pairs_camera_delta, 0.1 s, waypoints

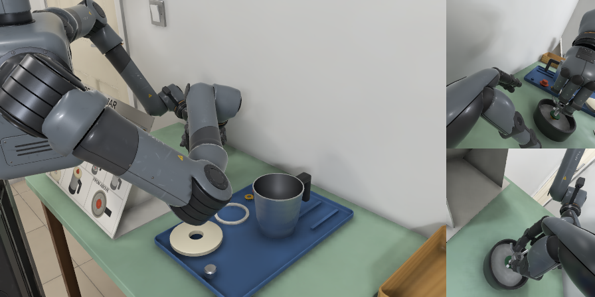R -66 27 1157, 4 89 45, -61 -33 72, 5, tips 16 32 123, 25 61 125, 6 45 63, -14 42 56. L -63 -23 1261, 4 87 -49, -99 9 9, 96, tips 17 13 122, 29 -106 123, 6 -107 125, -13 -40 67. Base. Camera 618, -4 -89 -45

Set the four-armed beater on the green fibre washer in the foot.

R: position x=+1 y=+4 z=+2 grip=-5 thumb thumb_x=+2 thumb_y=+9 thumb_z=-2 index index_x=-1 index_y=-8 index_z=-3 middle middle_x=+0 middle_y=+0 middle_z=+1 ring ring_x=+0 ring_y=+0 ring_z=+0 | L: position x=+0 y=-1 z=+0 rotation rx=-0.3 ry=+0.0 rz=-0.4 thumb thumb_x=+0 thumb_y=+0 thumb_z=+0 index index_x=+0 index_y=+0 index_z=+0 middle middle_x=+0 middle_y=+0 middle_z=+0 ring ring_x=+0 ring_y=+0 ring_z=+0 | base forward=+0 left=+0 turn_left=+0.0
